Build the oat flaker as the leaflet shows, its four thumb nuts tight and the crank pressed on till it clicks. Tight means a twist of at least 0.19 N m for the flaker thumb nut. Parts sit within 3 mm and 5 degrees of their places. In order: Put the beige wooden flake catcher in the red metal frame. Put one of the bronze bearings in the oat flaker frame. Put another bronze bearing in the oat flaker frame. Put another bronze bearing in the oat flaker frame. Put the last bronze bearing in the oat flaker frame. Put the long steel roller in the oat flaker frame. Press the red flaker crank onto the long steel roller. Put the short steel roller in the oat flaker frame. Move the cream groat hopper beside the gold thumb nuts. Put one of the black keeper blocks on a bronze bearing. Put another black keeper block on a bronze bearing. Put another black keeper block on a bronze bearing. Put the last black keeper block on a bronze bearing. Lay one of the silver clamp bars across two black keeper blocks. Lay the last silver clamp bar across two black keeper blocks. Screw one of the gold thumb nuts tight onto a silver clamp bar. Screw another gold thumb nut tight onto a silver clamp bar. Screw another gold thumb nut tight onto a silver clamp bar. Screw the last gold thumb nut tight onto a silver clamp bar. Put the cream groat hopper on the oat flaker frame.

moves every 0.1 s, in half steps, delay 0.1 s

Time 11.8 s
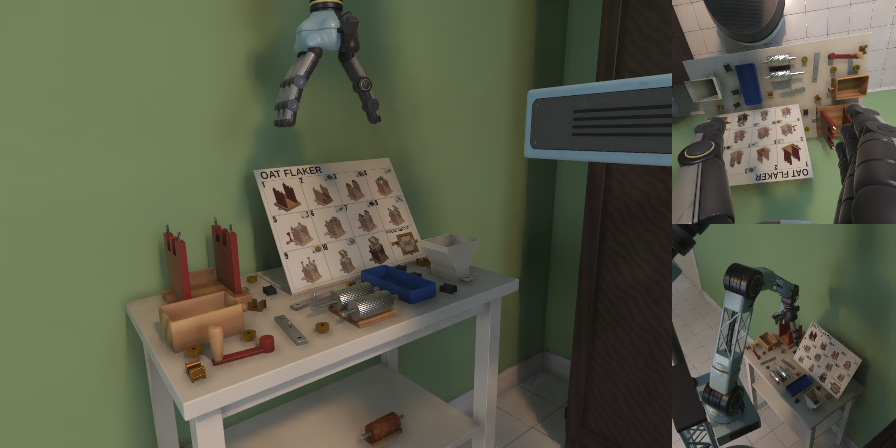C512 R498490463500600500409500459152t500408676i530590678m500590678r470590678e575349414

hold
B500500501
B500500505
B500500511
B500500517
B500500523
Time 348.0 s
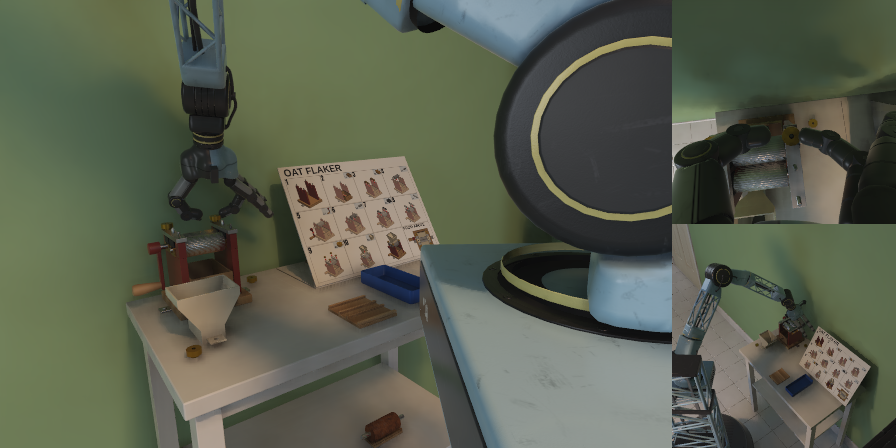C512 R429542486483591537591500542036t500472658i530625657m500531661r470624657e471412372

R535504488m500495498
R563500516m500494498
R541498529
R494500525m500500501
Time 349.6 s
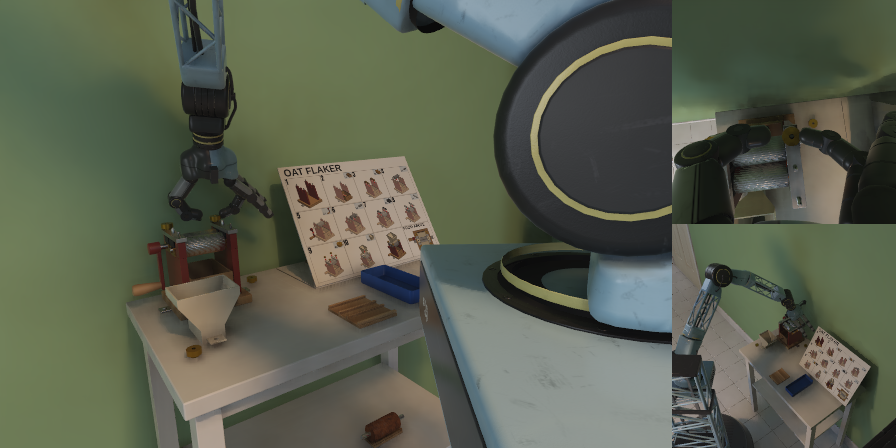C512 R429542486483591537591500542035t500472658i530625657m500531662r470624657e471411372

R512502481
R525502506m500493497
R515500528m500494498
R494500536496494498500t500501500m500498500
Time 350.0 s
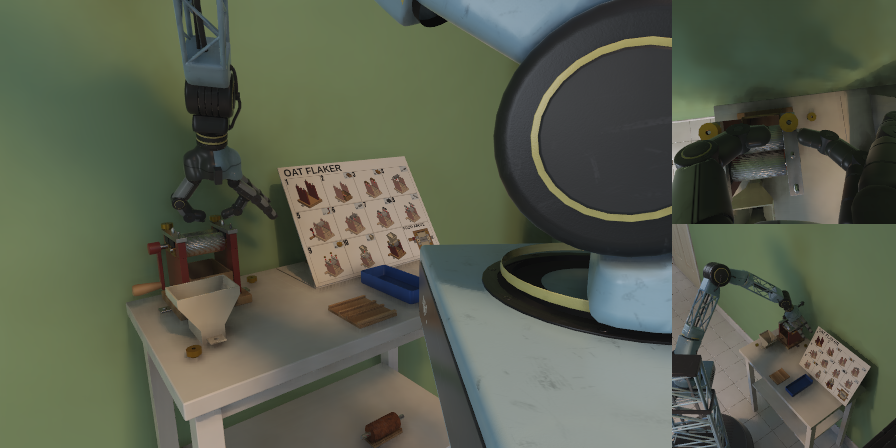C512 R432542488483592536590500543029t500472658i530625657m500524659r470624657e473411372

R488506523484468489500i500499500m500499500r500500501
R496510509471442480500t500503499i500497503m500496499r500498503
R503508505475442482500t500502500i500500499m500501501r500500501
R500504500486458492500t500505500i500503497
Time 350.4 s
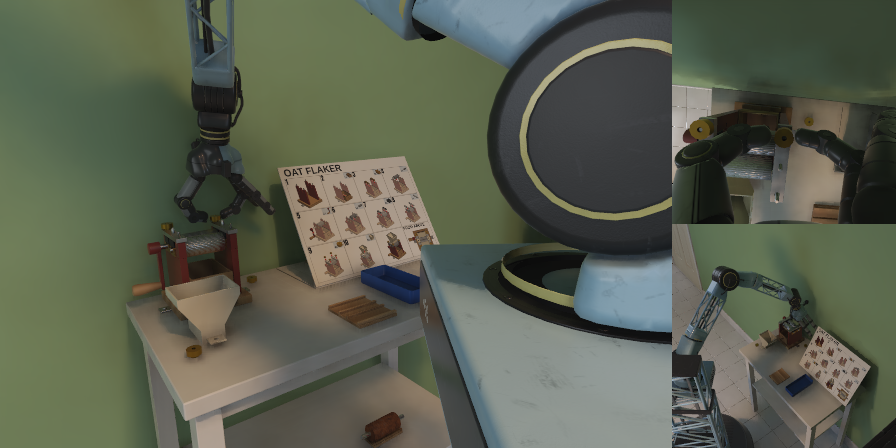C512 R431544490485598515569499572026t500474658i530622659m500523659r470624658e475417385

R501498497495476499500r500501499
Rt500504500
Rt500499500m500499500
R499500498500500500500t500504497i500497503m500490496r500498502
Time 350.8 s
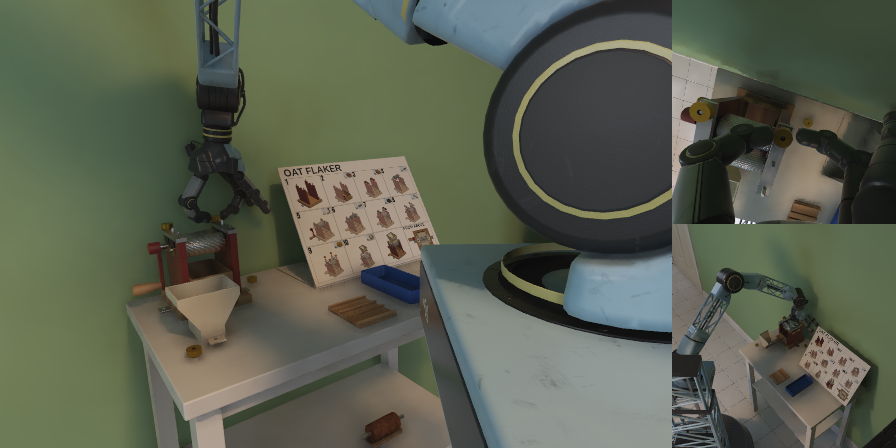C512 R431544490484598513564500577025t500476658i530625657m500525660r470625657e477417387

R500500500t500510494i500493506m500481490r500494505
Rt500516491i500493506m500474485r500493506
R500500500500504500500i500492506m500479488r500492506
R500498500500510500500t500516492i500492506m500478488r500492506
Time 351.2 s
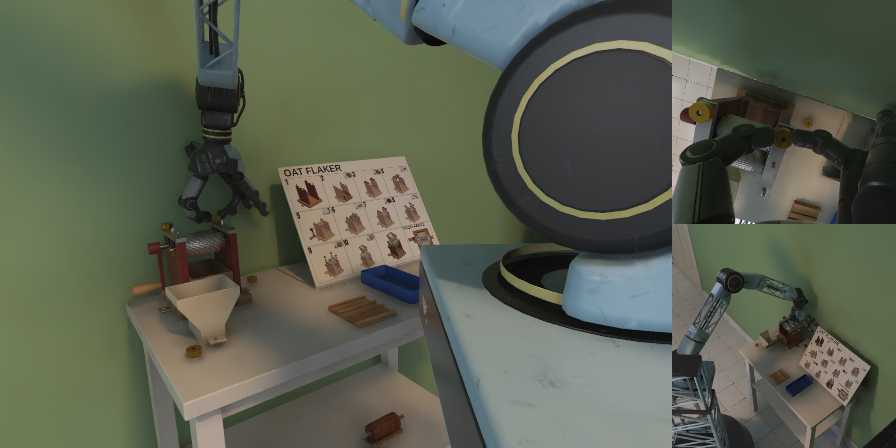C512 R431544490484598513565500576017t500478656i530618663m500518657r470618663e477417387

R502498499500528500500i500492506r500492506
R502498499500546500500t500516492i500492505m500477487r500492505
R501500502500556500500i500492505m500476487r500492505
R501500502497556499500i500492505r500492505
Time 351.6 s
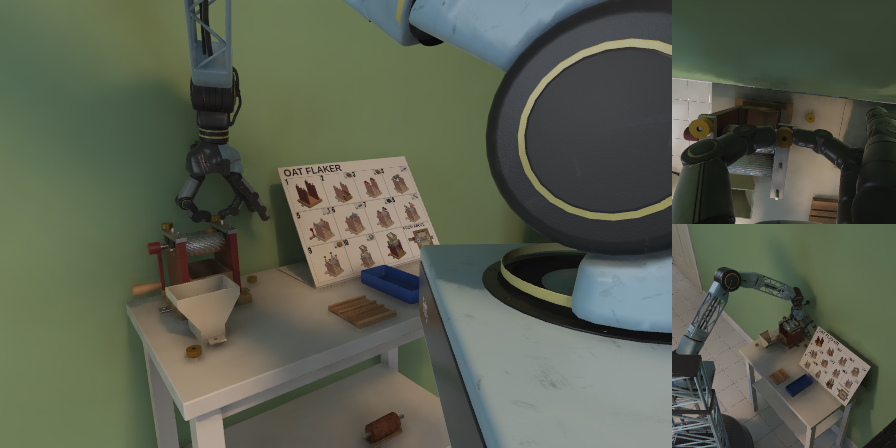C512 R431544490489597520587500549016t500480657i530607670m500519659r470607670e471418381

R501500502495544499500i500492505r500492505
R502502499496528498500i500492504m500476486r500492504
R502502499499520498500
R500502500499520498500
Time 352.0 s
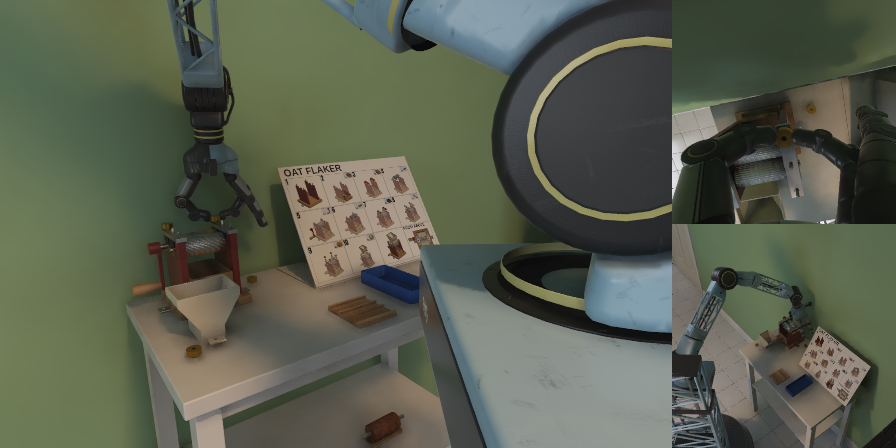C512 R431544490494598520596501528016t500480657i530598675m500519658r470598675e466421378

R502502499499520498500i500496501r500496502
R502502499500520500500
R502502499500532500500
R502502499499548498500
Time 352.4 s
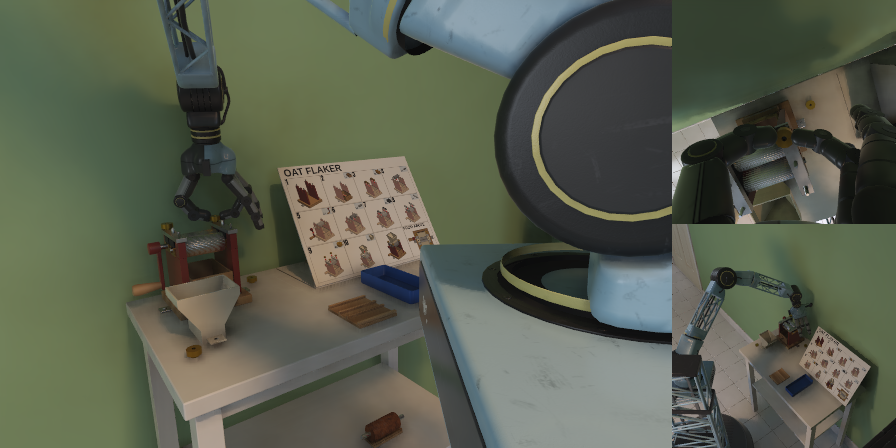C512 R431544490497598520599501511016t500480657i530594676m500519658r470595676e462424376

R502502499499556498500
R502502499502556499500
R499502498502536499500
R499502498
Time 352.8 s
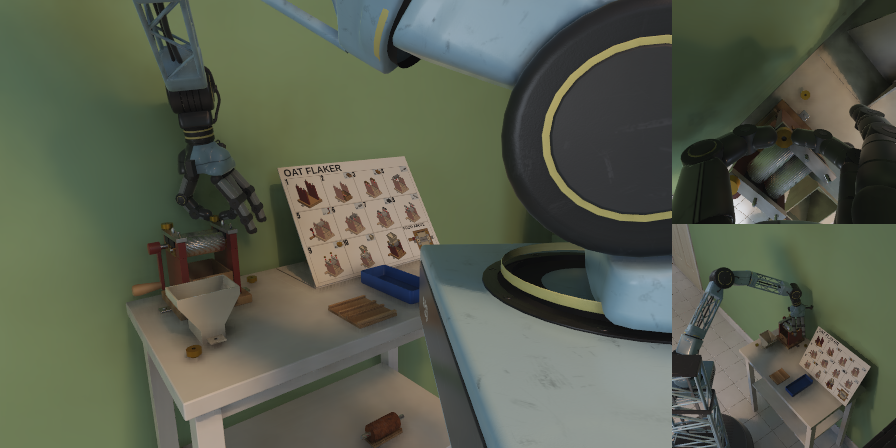C512 R432544490505598520597500474016t500480656i530594676m500519658r470595677e454430373

hold
hold
R500502500500496500500t500509496m500485493
R500502500500494500500t500501500m500498500
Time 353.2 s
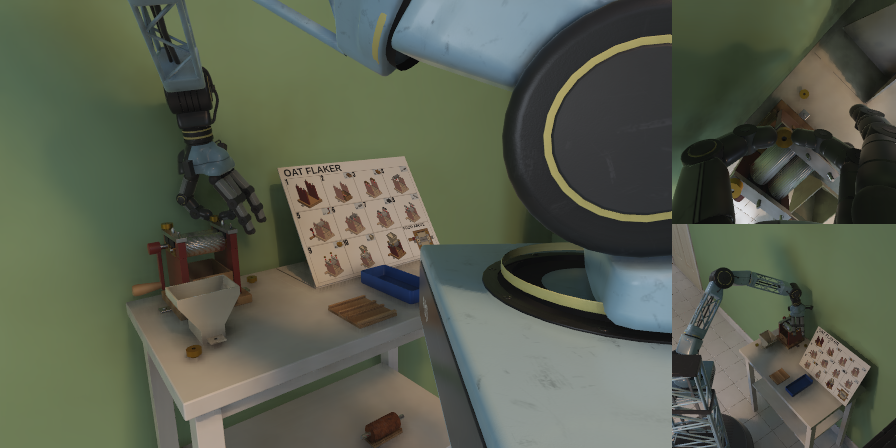C512 R432544490505598520597500476017t500479657i530594676m500519659r470595677e454430373

R499502498500492500500t500499500m500499500
R499502498500486500500m500500499
R500502500500460500500t500499500m500500499
R500502500500434500500
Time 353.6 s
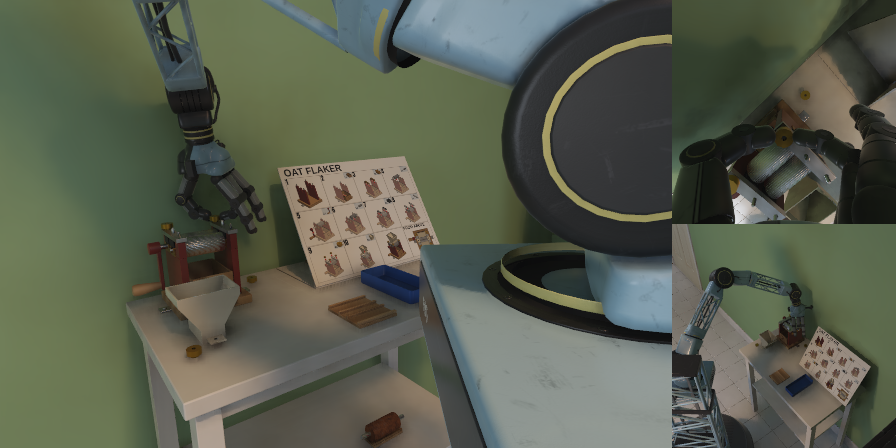C512 R431544490501598521600500497020t500477657i530594676m500521658r470595677e457428374

R500500500500424500500t500496500i500502499m500503501r500502499
R498498501498422501500t500495499
R500498500498422501500m500503500
R496498500499422503500m500501500
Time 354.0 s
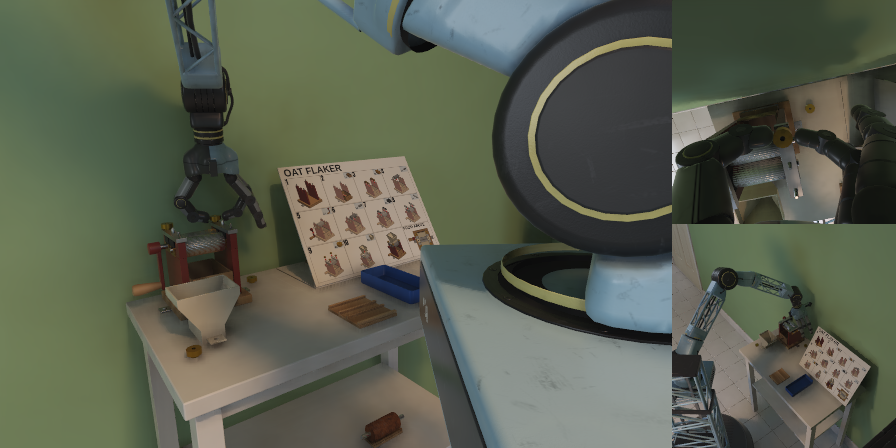C512 R431544490488598518584500554028t500473656i530596675m500524659r470596676e470419381

R496498500499432498500t500499500i500510495r500510495
R498498501499458498500t500500501i500515492m500500501r500517490
R500500500498480497500t500504502i500527482m500498501r500527482
R500500500497490499500t500505502m500496501
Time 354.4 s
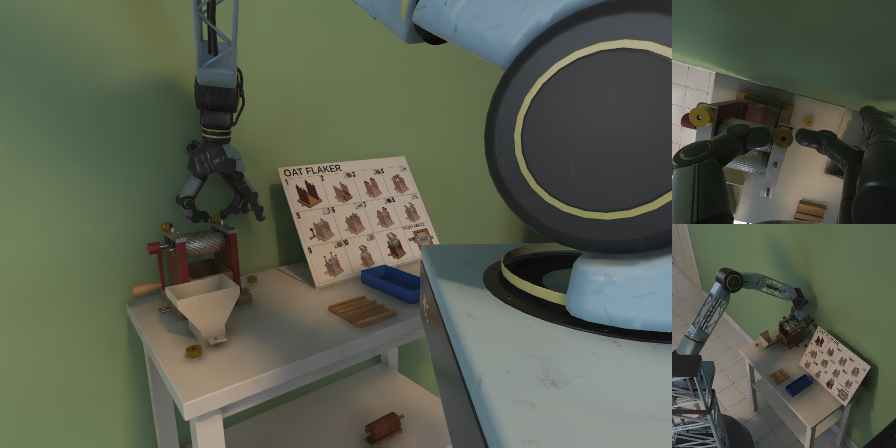C512 R430544490485598514566500575028t500473657i530611667m500524660r470612667e477417387

R502498499498494501500t500505501m500495500
Rt500504500m500495500
Rt500499500i500502499m500495500
R500500500499500498500t500504497i500500501m500491496r500500499
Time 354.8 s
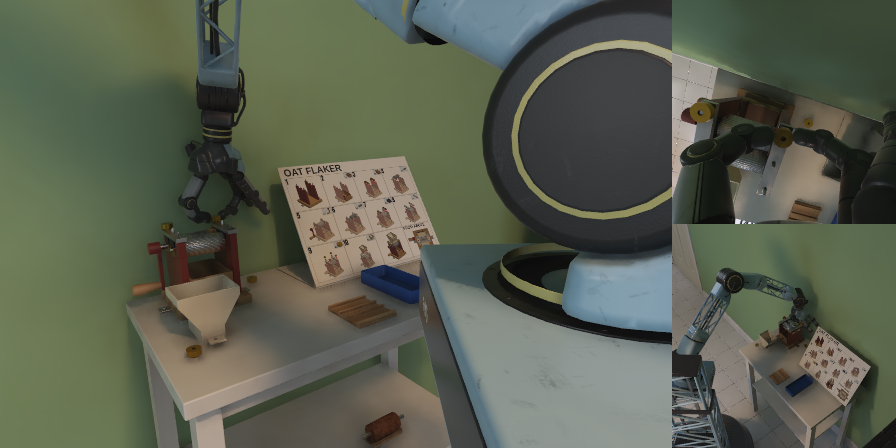C512 R431544490484598513564500577020t500476658i530625656m500520661r470623658e478417387

Rt500510494i500496504m500482489r500497503
Rt500517490i500493506m500474483r500493506
Ri500493506m500476484r500492506
Rt500516492i500492506m500474485r500491507
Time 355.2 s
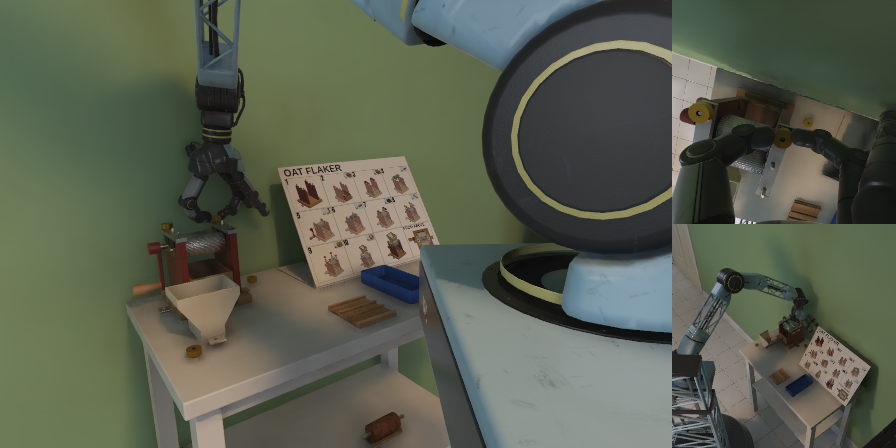C512 R431544490485598513564500577017t500478657i530620661m500518659r470617664e477417388

R502498499500502500500t500516492i500492506r500493505
R502498499500508500500i500492506r500493505
R502498499500528500500i500492505r500496503
R500500500500548500500i500492505r500496502
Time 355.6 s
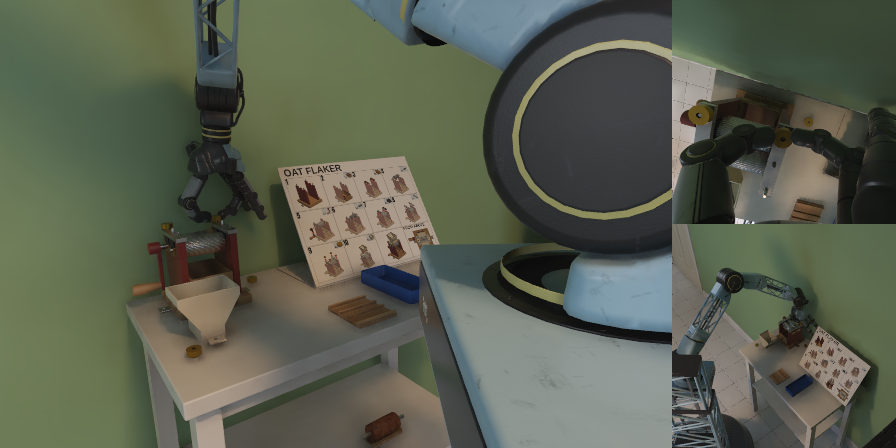C512 R431544490486598515572500570016t500479657i530610668m500518659r470609670e475417386

R500500500500556500500i500492505m500474484r500499500
R500500500497556499500i500492505
R500500500497544499500
R500502500495530499500
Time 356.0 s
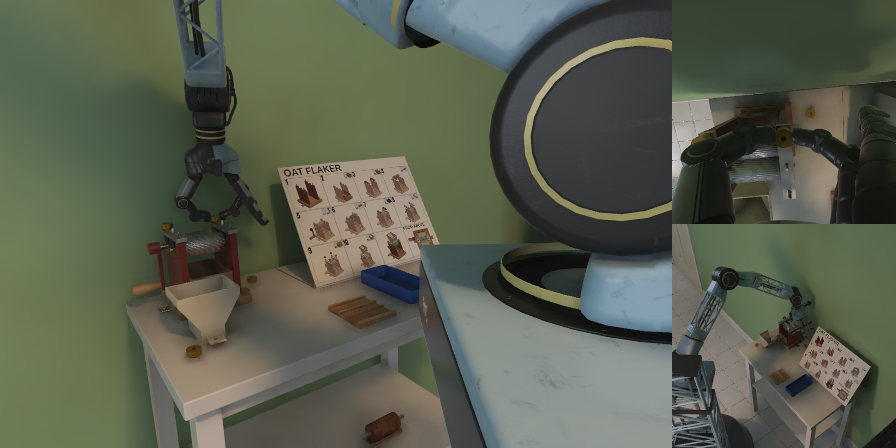C512 R431544490492598520593500536016t500479657i530600674m500518660r470602674e468420379

R500500500497522499500
R500500500499520498500
R500500500500518500500
R500500500500520500500
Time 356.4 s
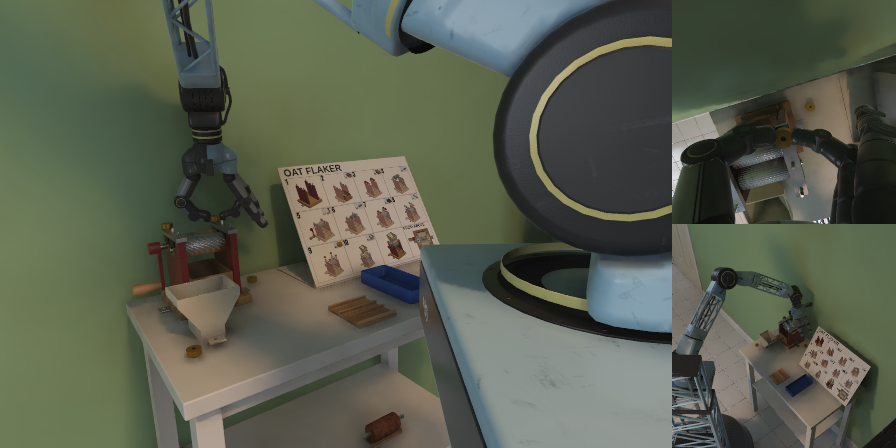C512 R431544490495598520597500523016t500479657i530600675m500518660r470602674e464422378

R500500500500534500500
R499502498500548500500
R499502498499556498500
R499500498499554498500
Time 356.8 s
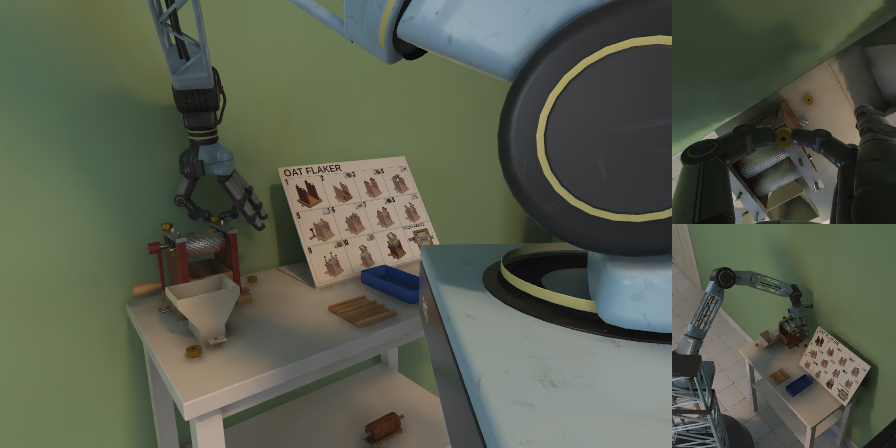C512 R432544490503598520599500485016t500479657i530600675m500519659r470602674e458427374

R499502498502536499500
hold
hold
R499500498500496500500t500512494m500478488r500506497
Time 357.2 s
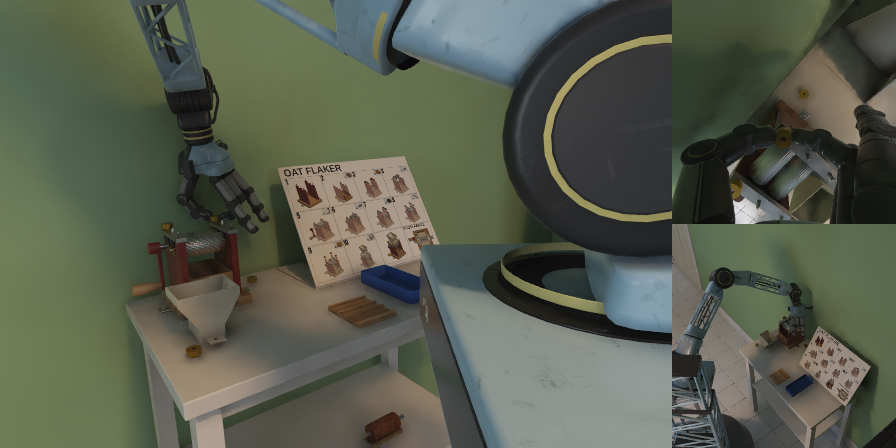C512 R432544490505598520597500474016t500479657i530600675m500519659r470602674e454430373

R499500498500494500500t500505498m500491496r500502499
R497502499500492500500t500499500m500499500r500499500
R497502499500486500500m500499500
R499502498500460500500t500499500m500499500
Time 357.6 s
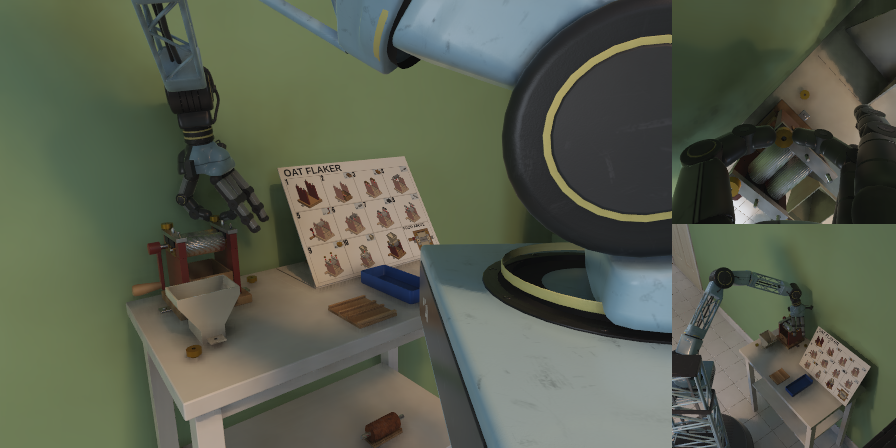C512 R431544490504598520598500480020t500478657i530600675m500521660r470602674e456429373

R500502500500434500500t500499500m500499500e539466518
R498500501500424500500t500497500i500505497m500502500r500505498
R498500501500422500500t500495500i500510494m500505499r500510494
R500498500498422501500t500494500i500514491m500505499r500515490
